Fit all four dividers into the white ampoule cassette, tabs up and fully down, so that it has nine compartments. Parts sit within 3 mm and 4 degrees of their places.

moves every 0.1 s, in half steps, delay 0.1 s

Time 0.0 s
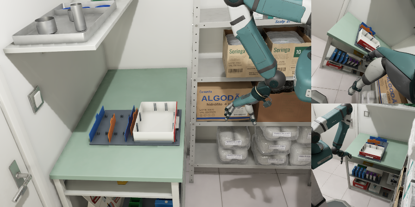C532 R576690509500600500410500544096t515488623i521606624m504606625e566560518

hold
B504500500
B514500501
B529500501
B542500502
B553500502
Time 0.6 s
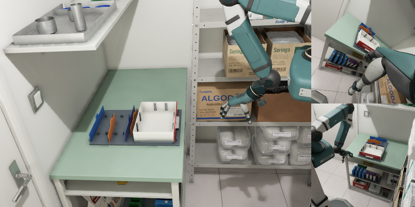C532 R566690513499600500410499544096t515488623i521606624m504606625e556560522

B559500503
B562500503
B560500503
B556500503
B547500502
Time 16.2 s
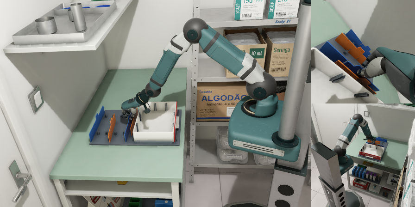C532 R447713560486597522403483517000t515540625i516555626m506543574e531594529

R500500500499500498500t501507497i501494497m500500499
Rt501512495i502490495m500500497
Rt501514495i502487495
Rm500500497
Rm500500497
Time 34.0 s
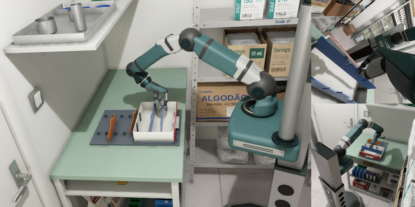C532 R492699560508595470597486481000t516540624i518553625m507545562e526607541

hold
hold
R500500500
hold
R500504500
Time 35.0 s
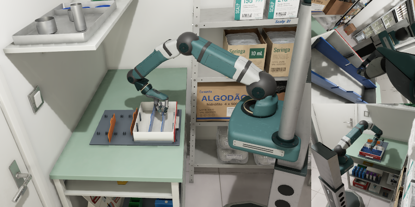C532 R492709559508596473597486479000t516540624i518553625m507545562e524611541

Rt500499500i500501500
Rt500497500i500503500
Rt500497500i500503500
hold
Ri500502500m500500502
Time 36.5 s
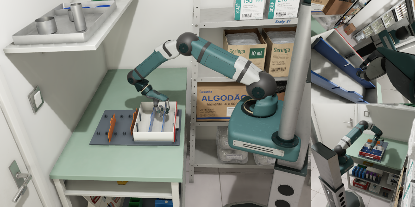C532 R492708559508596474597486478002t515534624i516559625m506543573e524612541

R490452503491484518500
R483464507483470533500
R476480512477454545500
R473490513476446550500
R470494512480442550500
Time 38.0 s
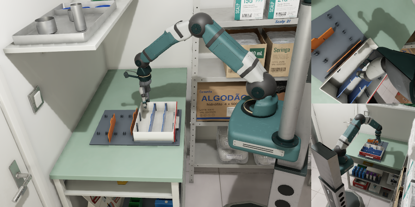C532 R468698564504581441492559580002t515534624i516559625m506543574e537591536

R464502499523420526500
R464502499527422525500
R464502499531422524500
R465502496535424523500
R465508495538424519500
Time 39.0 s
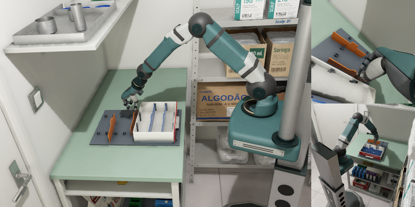C532 R453703566512599508404510526002t515534624i516559625m506543574e536589531

hold
R499514498498500492500
R497526499496498487500
R497534499496498489500
R498534501498498494500
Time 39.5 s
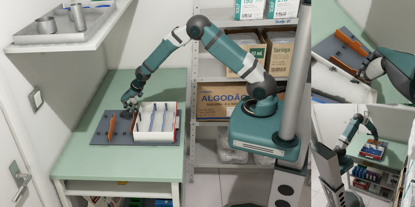C532 R452706566517598507404515524002t515534624i516559625m506543574e534592531

R500530500499500498500
R500526500
R502518499
hold
hold
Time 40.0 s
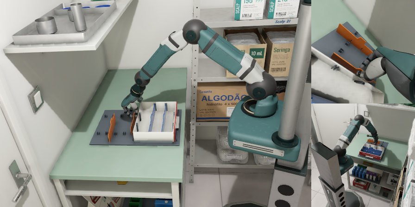C532 R452713566519598506404517524002t516535624i516559625m506543574e530596533

Rt499503501i500496501
Ri500496500
Rt500503501i501494500
Rt500505500i501494499
Rt500506500
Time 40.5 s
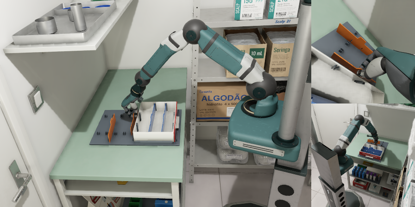C532 R452713566518598506404517524000t515538625i516554626m506543574e530596533

Rt500504498
R500498500t501509497i501492497m500500498
R500494500t501513494i502486494m500500497
R500484500m500500497
R500472500t502513495i503486495m500500497
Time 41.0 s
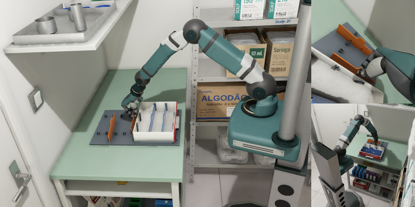C532 R452712566518598506404516524000t515540624i516553625m506544572e531596532

R500458500i502487495m500500497
R500436500m500500497
R500422500499500498500
R500428500m500500497
R498444501
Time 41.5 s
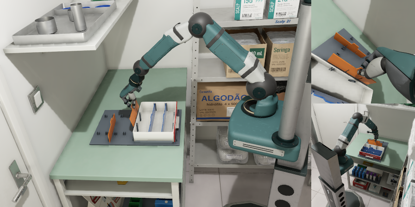C532 R452697566519598506404517524000t515540624i516552625m506544568e536589530

R498470501m500500497
hold
Rm500501498
hold
R503500503
R514498519500504500500
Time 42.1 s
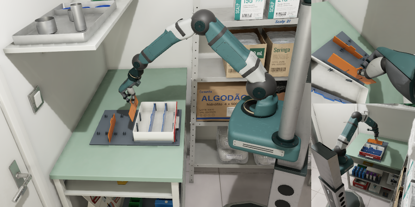C532 R452692566519598506404517524000t515540624i516552625m506545564e538587529

R530496541500510500500
R554494569499518503500
R573494590499524503500
R589496600498528501500
R597496601498530501500
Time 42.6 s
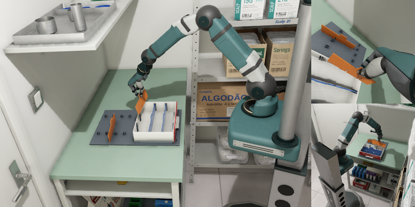C532 R467690583519598502410516540000t515540624i516552625m506545564e546583535

R605494599498530501500
R612494594500530500500
R617496589501532502500
R621496583501532502500
R626494577498532501500
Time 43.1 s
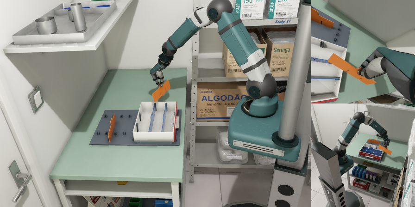C532 R496689606516599496425515564000t515540624i516552625m506545564e559579542

R630494572498532501500
R634496564500532500500
R639496554501532502500
R643494547501534502500
R643496540498534501500
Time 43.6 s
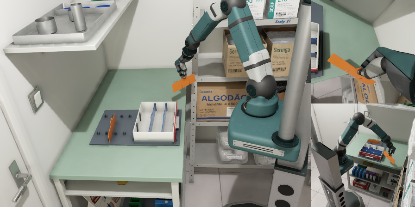C532 R530688621513599491447515583000t515540624i516552625m506545564e572575544

R644496532498534501500
R646496523501534502500
R649494513501536502500
R651494506500536500500
R650496496500536500500
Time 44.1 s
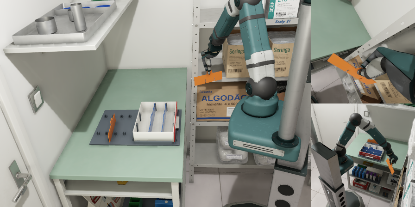C532 R566687625507599487476514596000t515540624i516552625m506545564e585571541

R649496486500536500500
R648496476500538500500
R648494470501538502500
R645496460501538502500
R641496449500538500500
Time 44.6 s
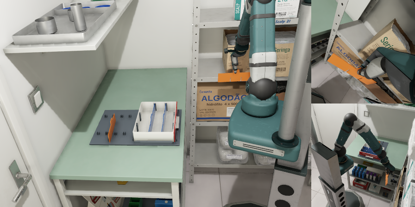C532 R602686619500599486510514599000t515540624i516552625m506545564e596568534

R634496440500538500500
R623496438502536499500
R597498448502530499500
R569500459500520500500
R539500477497510499500
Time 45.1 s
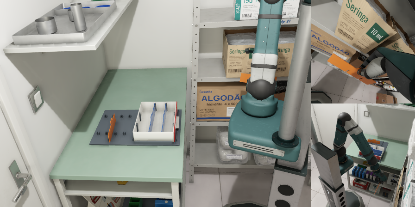C532 R627685606495599488536513592000t515540624i516552625m506545564e601566527

hold
hold
hold
hold
R502500499
hold
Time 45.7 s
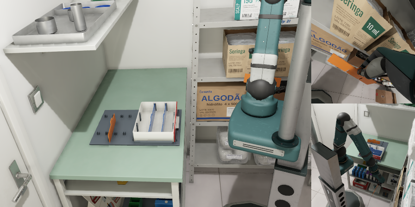C532 R630685604495599487538514591000t515540624i516552625m506545564e602566526

R502500499
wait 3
B500500501
B500500505
B500500511
B500500517
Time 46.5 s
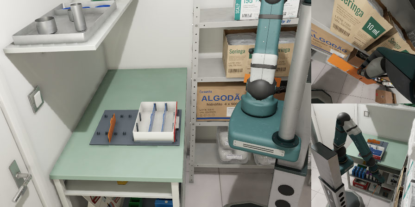C532 R629685604495599487537514592000t515540624i516552625m506545564e601566526

B500500522
B500500527
R498500501 B500500532
B500500538
B500500543
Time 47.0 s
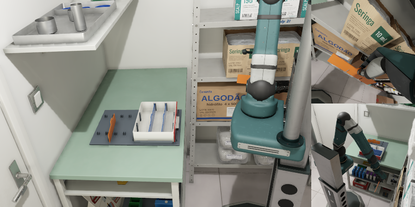C532 R617685606497599487527514595000t515540624i516552625m506545564e598566526

B500500548
B500500552
B500500557
B500500561
B500500565
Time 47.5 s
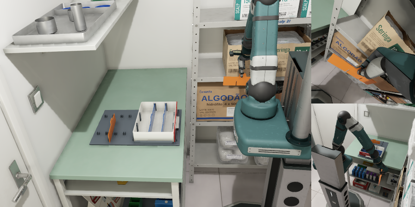C532 R596685606499599486507514599000t515540624i516552625m506545564e593566524

B500500569
R498500500 B500500572
B500500575
Rt503513496i502487495m500500499 B500500578
B500500581
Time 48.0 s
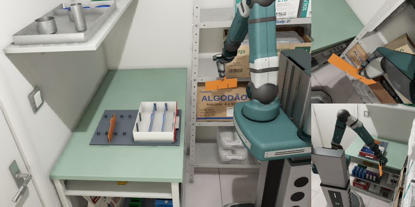C532 R570685601502599487484514598000t515540624i516552625m506545564e588566520

B500500583
B500500585
B500500586
B500500587
B500500588
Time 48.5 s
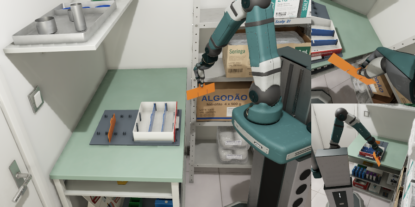C532 R538685583507599488452514586000t515540624i516553626m506545563e581566512

B500500589
B500500588
B500500588
B500500587
B500500587
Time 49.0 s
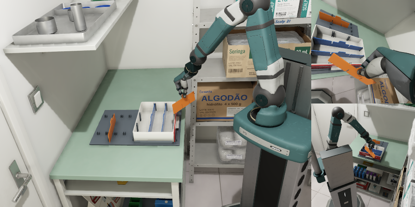C532 R516685559510599491429514569000t515540624i516553626m506545563e578566505

B500500585
B500500584
B500500581
B500500579
B500500576
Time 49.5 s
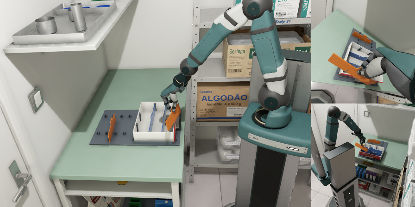C532 R501685526512599495410514541000t515540624i516553626m506545563e578566495

B500500573
B500500570
B500500567
B500500562
B500500558
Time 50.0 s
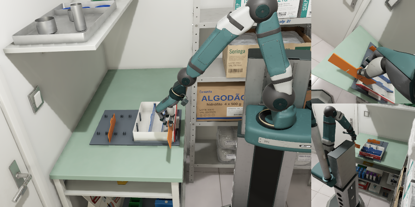C532 R498685498513599498402514517000t515540624i516553626m506545563e580566488

B500500553
R500500500 B500500549
B500500544
B500500539
B500500534
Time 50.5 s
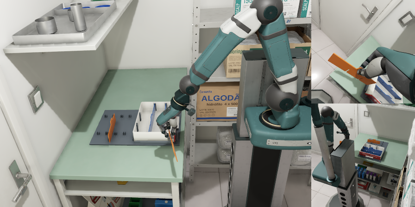C532 R499685480514599500401514500000t515540624i516553626m506545563e582566483

B500500528
B500500523
B500500518
R500500502 B500500512
B500500506
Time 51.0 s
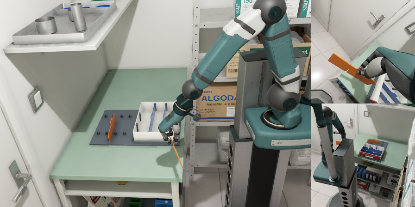C532 R501685471513599501401514492000t515540624i516553626m506545563e583566481

B501500500
B504500495
Rt503512496i503486494 B509500489
B514499483
B519499477
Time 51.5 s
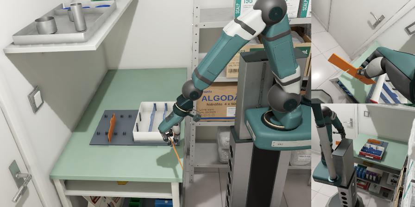C532 R501685471513599501401514493000t515540624i517552625m506545563e583566480

B524499472
B528499468
B533499462
B537498457
R498500500 B541498451
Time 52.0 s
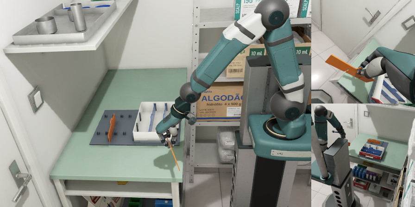C532 R497685469513599499401513507000t516540624i519552625m506545563e580566466

B545498448
R500500502 B549497444
B552497438
B555496435
B559496431
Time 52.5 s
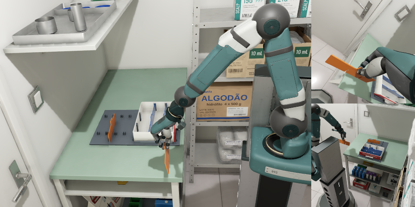C532 R492685468513599496405513529000t516540624i519552625m506545563e571566446

R498500500500502500500 B562496428
B565495425
B566495421
B568495420
B570494419
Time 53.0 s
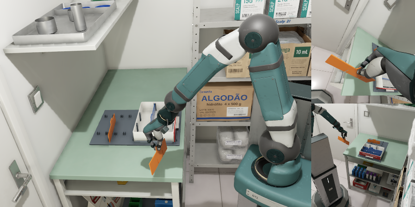C532 R484685467511599493417513555000t516540624i519552625m506545563e554566424

B572494416
B573494415
B573494414
B573493414
B574493414
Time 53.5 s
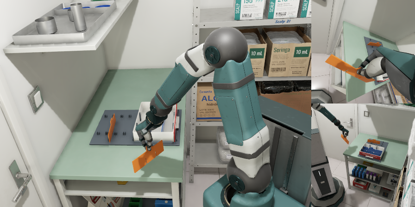C532 R475685469508599489439513578000t516540624i519552625m506545563e529566406

Rt503513495 B574494415
B573494416
B572493415
B570494417
B569494421
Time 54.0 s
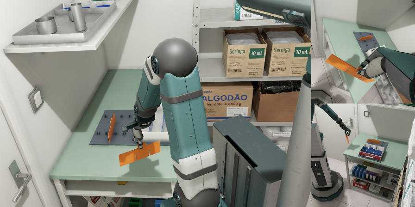C532 R468685473504599487468513594000t516540624i519552626m506545563e498566397

B568494423
B566494425
B563495429
B560496434
B558496436
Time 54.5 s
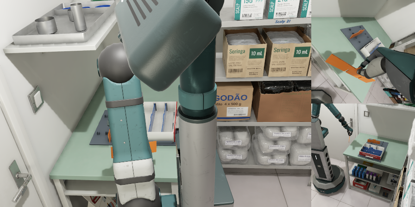C532 R463685479501599487493513599000t516540624i519552626m506545563e475566396

B554496439
B550497444
R502500500t504512496 B547497450
B544498453
B540498458
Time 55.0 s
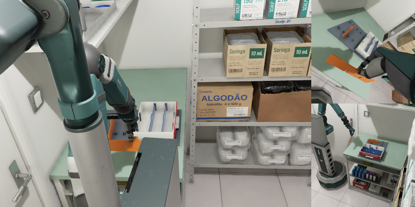C532 R460685485498599487518513598000t517540624i519552625m506545563e449566403

B535498463
B531499468
R500498500 B526499475
B522499479
B517500483
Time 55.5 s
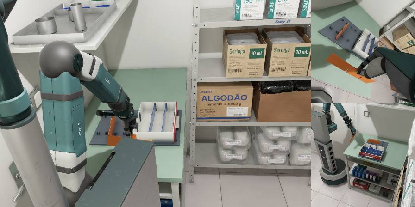C532 R458685488496599487530513594000t517540624i519552625m506545563e437566408

R500500500500498500500 B512500489
B507500493
hold
hold
R502500500
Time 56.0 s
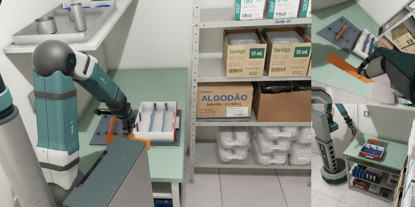C532 R457685489496599487531513594000t517540624i519552625m506545563e434566410

hold
hold
hold
hold
hold
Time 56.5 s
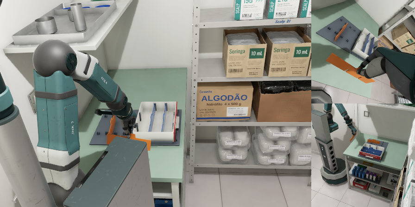C532 R457685489496599487532513594000t517540624i519552625m506545563e434566410

hold
R507498521502500500500
R518496547505498497500
R529496575507498496500
R535494594509498496500
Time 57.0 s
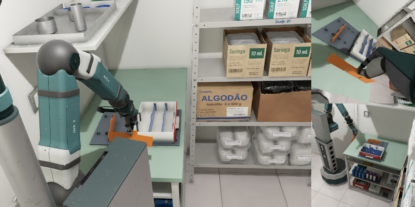C532 R461685498498599490531510595000t517540624i519552625m506545563e436568416

R540494604511498493500
R542496605511498493500
R544498605513498493500
R544500605513498493500
R544504605513498493500
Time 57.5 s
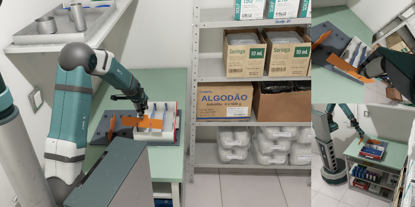C532 R472684526503600499529500596000t517540624i519552625m506545563e443577433

R543508599511498493500
R534516578509498494500
R523522552507498496500
R511514526505500497500
R504504507504500499500
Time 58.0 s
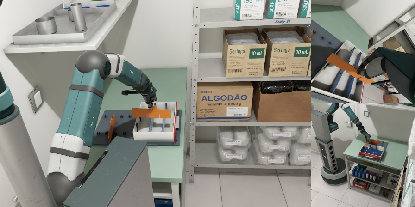C532 R480688544507600505528493596000t517540624i519552625m506545563e447587444

R500500500
hold
R500502500
R505512503
R508522506502500500500
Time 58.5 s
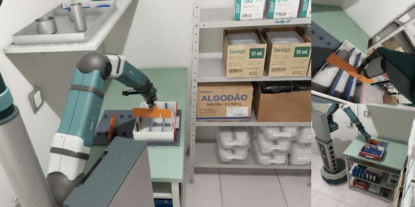C532 R480688545507600506528493596000t517540624i519552625m506545563e447588444

R510528508
R510526508
R505516505500500498500
hold
R500500498
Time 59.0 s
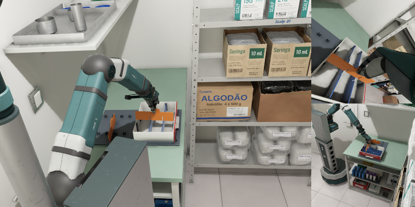C532 R482694546508599506528492596000t517540624i519552625m506545563e449592448

hold
R500500500500500500500
R500500500
hold
R498500500
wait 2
Rt504513495
hold
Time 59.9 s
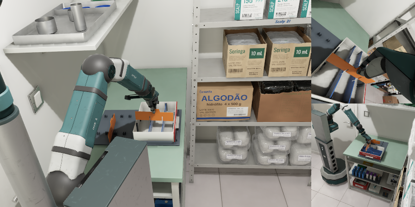C532 R482694546508599506528492596000t517540624i519552625m506545563e449592448

R500500498
R501500494
R501504494
R499508496
R500514500
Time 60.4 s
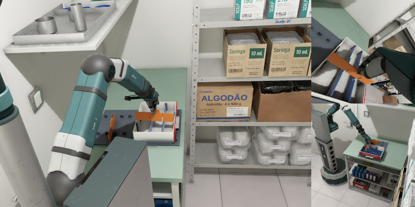C532 R482695545508599506528492596000t517540624i519552625m506545563e449591447

R500518500
R502520500
R502518500
R500518500
R502522500
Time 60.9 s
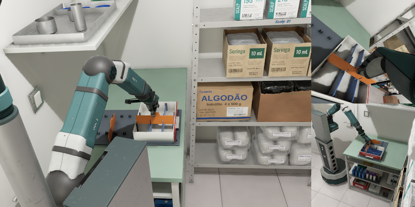C532 R482699545508599506528492596000t518540624i519552625m506545563e449593449

R504520499
hold
hold
hold
hold
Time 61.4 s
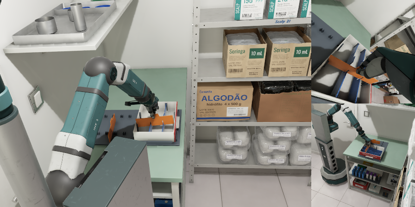C532 R481701546508599506528492596000t519540624i519552625m506545563e450595450

R506496499
R506488499t501513496
R506484499
R504484499
R498490500
